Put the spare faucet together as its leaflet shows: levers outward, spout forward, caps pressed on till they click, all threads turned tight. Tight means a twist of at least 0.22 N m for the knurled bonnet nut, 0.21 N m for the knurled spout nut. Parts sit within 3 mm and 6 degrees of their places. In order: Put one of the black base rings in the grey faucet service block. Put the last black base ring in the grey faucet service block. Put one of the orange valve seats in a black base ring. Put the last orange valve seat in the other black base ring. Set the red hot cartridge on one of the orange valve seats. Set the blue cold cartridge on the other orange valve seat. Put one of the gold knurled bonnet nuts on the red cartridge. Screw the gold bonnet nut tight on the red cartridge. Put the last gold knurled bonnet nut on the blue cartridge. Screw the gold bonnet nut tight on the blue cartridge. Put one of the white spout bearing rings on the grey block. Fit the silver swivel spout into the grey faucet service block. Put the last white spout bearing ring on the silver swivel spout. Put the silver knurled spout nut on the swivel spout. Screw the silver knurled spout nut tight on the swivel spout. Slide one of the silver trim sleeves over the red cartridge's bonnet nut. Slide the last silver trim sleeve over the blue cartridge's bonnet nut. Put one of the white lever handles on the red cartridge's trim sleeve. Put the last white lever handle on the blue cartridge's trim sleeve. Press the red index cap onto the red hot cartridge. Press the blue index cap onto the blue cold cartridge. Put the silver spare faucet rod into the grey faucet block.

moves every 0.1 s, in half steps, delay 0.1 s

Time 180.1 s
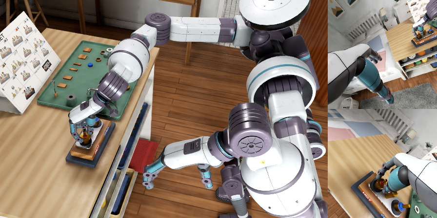C543 R439747468500600500401500487001t503543653i540574654m509555587e503694581 L520677369500600501600500495119t521514652i530370654m506370654e613712363

Rt512506499i494494497
Rt513506498i492495497
Rt514507498i492494497
Rt515508497i491493497
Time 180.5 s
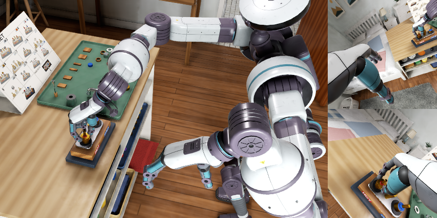C543 R439747468500600500401500487008t508539653i535578655m509555587e503694581 L520677369500600501600500495119t521514652i530370654m506370654e613712363

Rt514509497i492492497
Rt513511497i494491497
Rt506499500i495502500
Rt504498500i498503500
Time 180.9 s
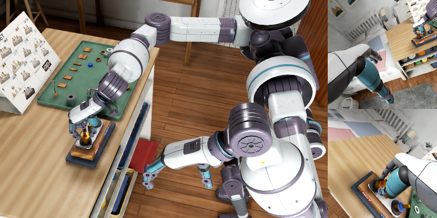C543 R439747468500600500401500487014t519534653i524582654m509555587e503694581 L520677370500600501600500495119t521514652i530370654m506370654e613712363

Rt502496499i499505500
Rt498497500i502503500
Rt490499500i509501500
Rt483505500i516495500
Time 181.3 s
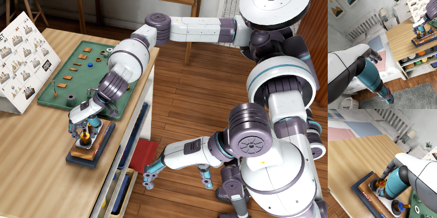C543 R439747467500600500401500487020t520531653i524587655m509555587e503694581 L520677369500600501600500495119t521514652i530370654m506370654e613712363

Rt481510500i518491500
Rt488511500i512490500
Rt498511500i503490499
Rt507512499i495489498
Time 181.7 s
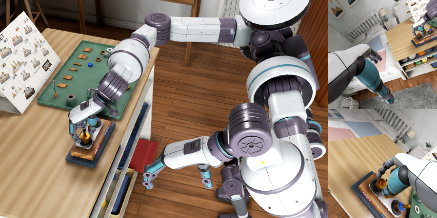C543 R439747468500600500401500487007t500539654i543578655m509555587e503694581 L520677369500600501600500495119t521514652i530370654m506370654e613712363

Rt510512499i493488497
Rt511507500i495493498
Rt511506500i495494498
Rt512505499i494495497
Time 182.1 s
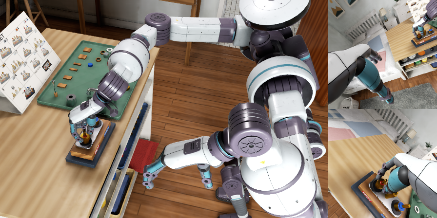C543 R439747468500600500401500487001t503543653i540574654m509555587e503694581 L520677369500600501600500495119t521514652i530370654m506370654e613712363

Rt513506498i493495497
Rt514507498i492494497
Rt514508497i491494497
Rt514509497i492493497
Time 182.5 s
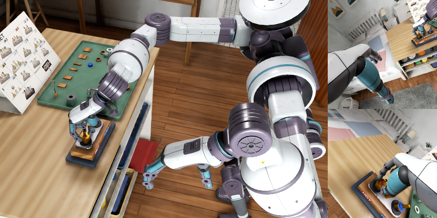C543 R439747468500600500401500487009t510537654i533579655m509555587e503694581 L520677369500600501600500495119t521514652i530370654m506370654e613712363

Rt513511497i493491497
Rt511512497
Rt504499499i496502500
Rt502496499i498505500
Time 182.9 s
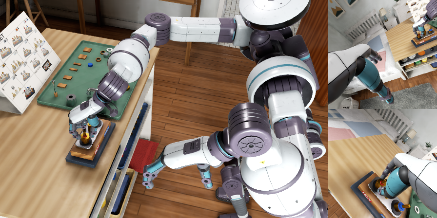C543 R439747468500600500401500487014t520534654i524582654m509555587e503694581 L520677369500600501600500495119t521514652i530370654m506370654e613712363

Rt500496499i500505500
Rt494498500i507503500
Rt486503500i514498500
Rt481508500i518492500
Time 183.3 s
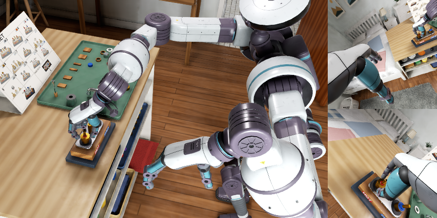C543 R439747468500600500401500487020t518530653i527587654m509555587e503694581 L520677369500600501600500495119t521514652i530370654m506370654e613712363

Rt484510500i515490500
Rt493511500i506490499
Rt504512500i498489499
Rt510513499i493488497
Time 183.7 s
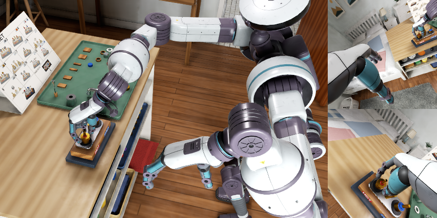C543 R439747468500600500401500487004t500541653i543576654m509555587e503694581 L520677369500600501600500495119t521514652i530370654m506370654e613712363

Rt511508500i494492498
Rt511507500
Rt511506500i494494498
Rt512506499i493494497
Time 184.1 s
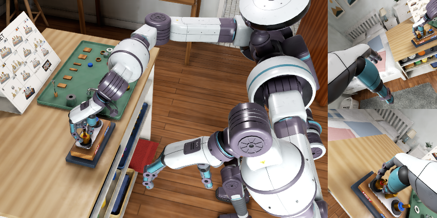C543 R439747468500600500401500487002t503542653i540575654m509555587e503694581 L520677369500600501600500495119t521514652i530370654m506370654e613712363

Rt514506498i492494497
R500502500t515507498i491494497
Rt515508497i491493497
Rt514510497i492491497
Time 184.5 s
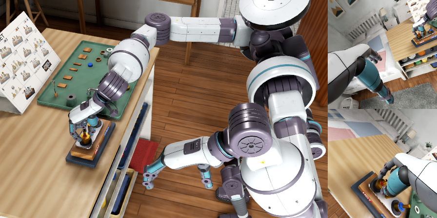C543 R439747468500600500401500487011t511536653i531581655m509555587e503694581 L520677369500600501600500495119t521514652i530370654m506370654e613712363

Rt513512497i495490497
Rt506500500i496501500
Rt503498500i498504500
Rt501497499i499505500
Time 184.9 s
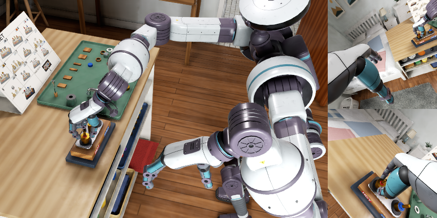C543 R439747468500600500401500487016t520533654i523584655m509555587e503694581 L520677370500600501600500495119t521514652i530370654m506370654e613712363

Rt497498499i504503499
Rt489501500i511499500
Rt482506500i517494500
Rt482510500i517490500
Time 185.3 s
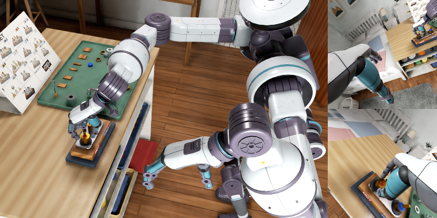C543 R439747468500600500401500487019t514531653i530587655m509555587e503694581 L520677369500600501600500495119t521514652i530370654m506370654e613712363

Rt489511500i510490500
Rt500511500i501490499
Rt508513499i494488498
Rt510512499i493488497
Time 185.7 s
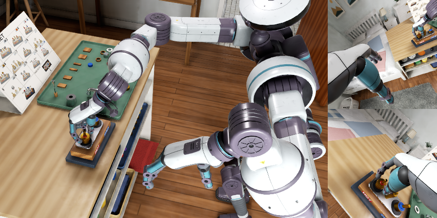C543 R439747468500600500401500487002t501542653i542575654m509555587e503694581 L520677369500600501600500495119t521514652i530370654m506370654e613712363

Rt511507500i495493498
Rt512506500i495493498
Rt513506499i494494497
Rt513506498i492494497
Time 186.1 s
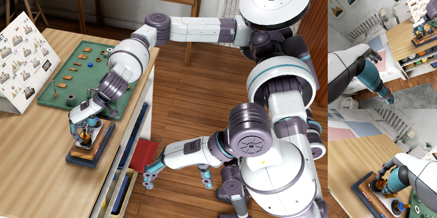C543 R439747468500600500401500487004t504541654i539575655m509555587e503694581 L520677369500600501600500495119t521514652i530370654m506370654e613712363

Rt514507498i491494497
Rt514508497i491493497
Rt514510497i492492497
Rt513511497i494491497
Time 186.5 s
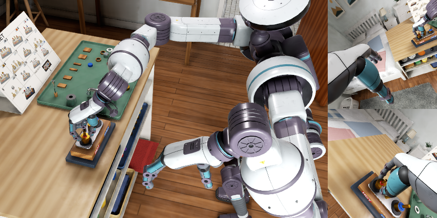C543 R438747468500600500401500487012t513536653i530581655m509555587e503695581 L520677369500600501600500495119t521514652i530370654m506370654e613712363

Ri496490497
Rt504498500i497503500
Rt502496499i499506500
Rt499496499i501505500
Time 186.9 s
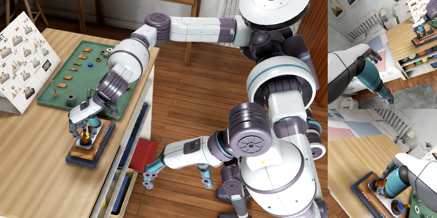C543 R439747468500600500401500487016t521533654i523584655m509555587e503694581 L520677370500600501600500495119t521514652i530370654m506370654e613712363

Rt492498500i508502500
Rt484503500i515496500
Rt481509500i518491500
Rt486511500i513490500
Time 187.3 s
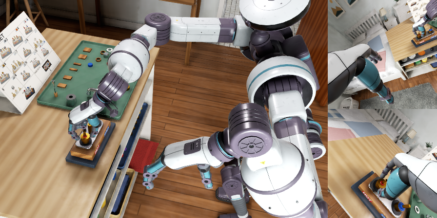C543 R439747468500600500401500487018t510532653i534585655m509555587e503694581 L520677369500600501600500495119t521514652i530370654m506370654e613712363

Rt495511500i504490499
Rt505512500i496489498
Rt510513499i493488497
Rt511507500i495492498
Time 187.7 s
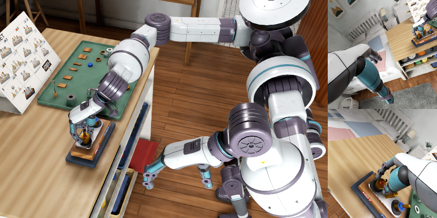C543 R439747468500600500401500487001t502543653i541574654m509555587e503694581 L520677369500600501600500495119t521514652i530370654m506370654e613712363

Rt511506500i495494498
Rt512505499i495494497
Rt512506498i493495497
Rt513506498i492494497
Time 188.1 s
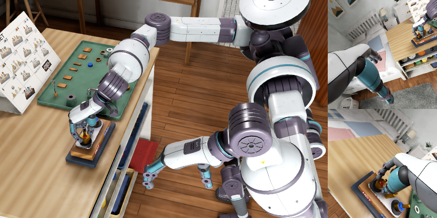C543 R439747468500600500401500487004t506541654i538576654m509555587e503694581 L520677369500600501600500495119t521514652i530370654m506370654e613712363

Rt514507497i491494497
Rt514509497i491493497
Rt514510497i493492497
Ri495490497
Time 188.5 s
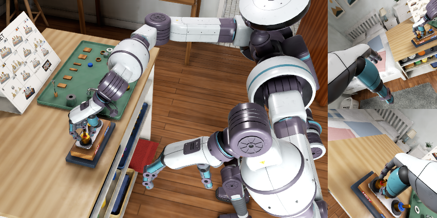C543 R439747468500600500401500487012t515535653i528581654m509555587e503695581 L520677369500600501600500495119t521514652i530370654m506370654e613712363

Rt505499500i497502500
Rt502496499i498505500
Rt502495500i500505500
R500502500t496497500i505503500
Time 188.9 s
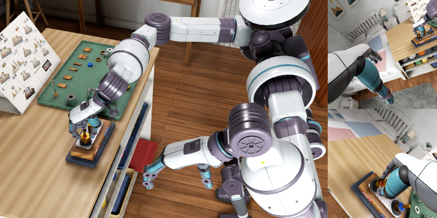C543 R439747468500600500401500486017t520532653i523585654m509555587e503694581 L520677369500600501600500495119t521514652i530370654m506370654e613712363

Rt487502500i512499500
Rt481508500i517493500
Rt482511500i516490500
Rt491511500i508490500
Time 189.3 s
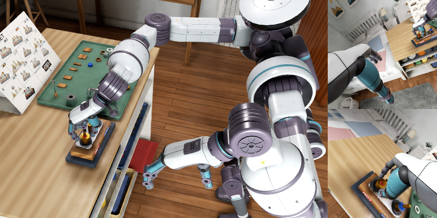C543 R439747468500600500401500487014t506534653i538583655m509555587e503695581 L520677369500600501600500495119t521514652i530370654m506370654e613712363

Rt502511500i499490499
Rt510513499i494488497
Rt512508500i494491498
hold
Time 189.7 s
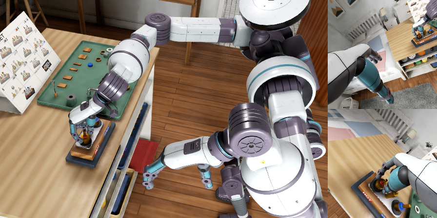C543 R439747468500600500401500487001t502544653i541574654m509555587e503695581 L520677369500600501600500495119t521514652i530370654m506370654e613712363

Rt511506500i494493498
Rt512506499i493494497
Rt514505499i492494497
Rt515506498i491494497
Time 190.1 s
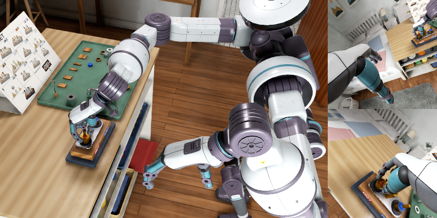C543 R439747467500600500401500486004t504541653i537577655m509555587e503695581 L520677369500600501600500495119t521514652i530370654m506370654e613712363

Rt516507498i491493497
Rt517508497i492493497
Ri493491497
Rt510511497i496490497
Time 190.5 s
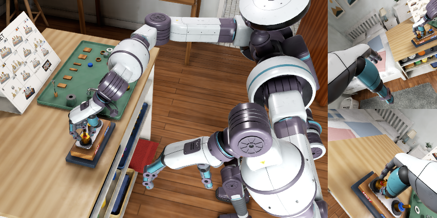C543 R439747467500600500401500486012t514536653i527581655m509555587e503695581 L520677369500600501600500495119t521514652i530370654m506370654e613712363

Rt507506498i498494498
Rt505499500i499502500
Rt505495500i499506500
hold
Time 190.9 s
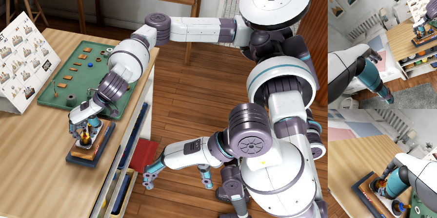C543 R439747468500600500401500486015t518534653i524584654m509555587e503695581 L520677369500600501600500495119t521514652i530370654m506370654e613712363

hold
hold
hold
hold
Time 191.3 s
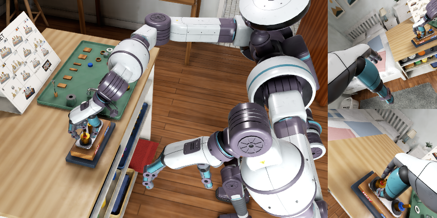C543 R439747468500600500401500487021t521530653i523588654m509555587e503695581 L520677369500600501600500495119t521514652i530370654m506370654e613712363

Rt500499500i499499500m500500504
Rm500499506
Rm500499505
R500500500500492500500t501499501m500500502
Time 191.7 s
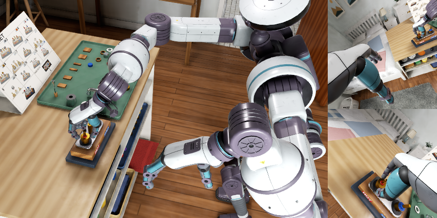C543 R439747468500600500401500487021t521530653i522587655m509554592e503695581 L520677369500600501600500495119t521514652i530370654m506370654e613712363

R498502500500482500500
R498504502500476500500m500501501
R498504502500474498500
R498502502500472498500
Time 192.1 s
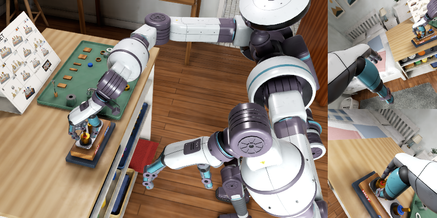C543 R438748468500600501404500471022t522529653i522587655m509554593e503696584 L520677369500600501600500495119t521514652i530370654m506370654e613712363

R498502500500472500500
R500502500498480500500e499502514
hold
hold
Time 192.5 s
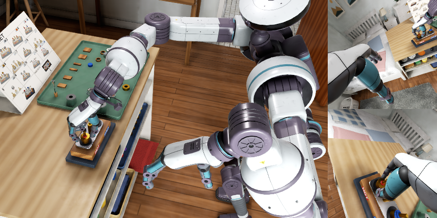C543 R438748468500600501409500458022t522529653i522587655m509555593e503697587 L520677369500600501600500495119t521514652i530370654m506370654e613712363

Rt500501500i500501500
Rt500505500i500497500
R500500500t500506500i501496500
hold
Rt500500499i501496500
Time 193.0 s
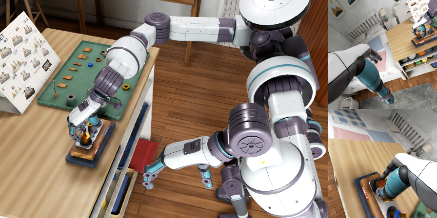C543 R438748468500600501409500458017t522532654i523585655m509555593e503697587 L520677369500600501600500495119t521514652i530370654m506370654e613712363

Rt500501499i500501500
Rt501512497i501491498m500500498
Rt501522495i502482495m500499496
Rt502529492i503475492
Rm500500496
Ri504476492m500500496
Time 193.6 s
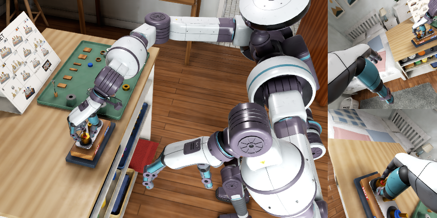C543 R438748468500600501409500458014t522534653i523582654m509554590e503697587 L520677369500600501600500495119t521514652i530370654m506370654e613712363

Rm500500496
Rm500500496
Rm500500496
hold
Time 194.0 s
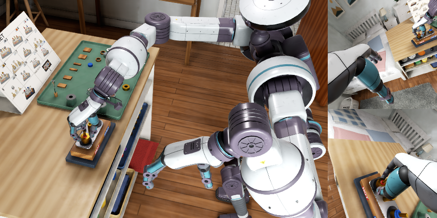C543 R438748468500600501409500458014t522534653i523582654m509554585e503697587 L520677369500600501600500495119t521514652i530370654m506370654e613712363

Rm500500496
hold
hold
R498500498500504500500m500501498
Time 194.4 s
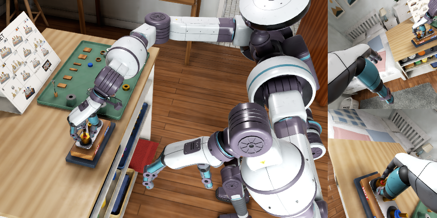C543 R438748468500600501409501458014t522534653i523582654m509554580e503697587 L520677369500600501600500495119t521514652i530370654m506370654e613712363

R498500498500510502500
R498500500500514502500
R498500500500516500500
R498500500500516500500
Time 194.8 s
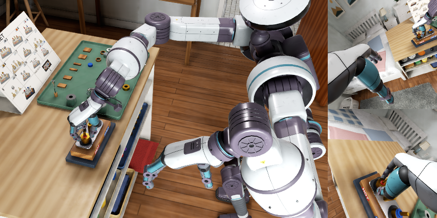C543 R438748468500600500406500465014t520534653i523582654m509555579e503697585 L520677369500600501600500495119t521514652i530370654m506370654e613712363

R498500500500516500500
R498500500500516500500
R498500500502518502500t507527492
R498500502502518502500
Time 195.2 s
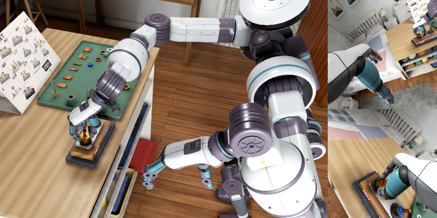C543 R439748467500600500403500476014t517534653i524582654m509555579e503696583 L520677369500600501600500495119t521514652i530370654m506370654e613712363

R498500502500516500500
R498500502500516500500e501490488
R498500502502518500500t509527492i503477493
R498500500502516500500
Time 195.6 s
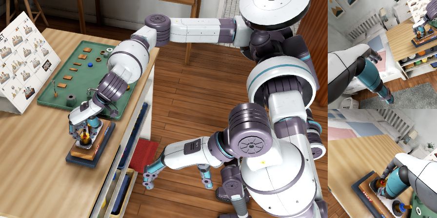C543 R438748468500600500401500488014t517534653i524581654m509555579e503695580 L520677369500600501600500495119t521514652i530370654m506370654e613712363

R500500500500510500500t511528491
R500500500500508500500
hold
R498500500500506500500
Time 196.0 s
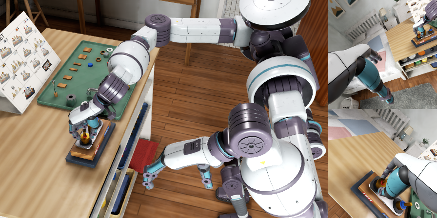C543 R438748468500600500400500494014t517534653i524582654m509555579e504695579 L520677369500600501600500495119t521514652i530370654m506370654e613712363

R498500500500508500500
R500500500500508500500
R500500500502508500500t512528491
hold
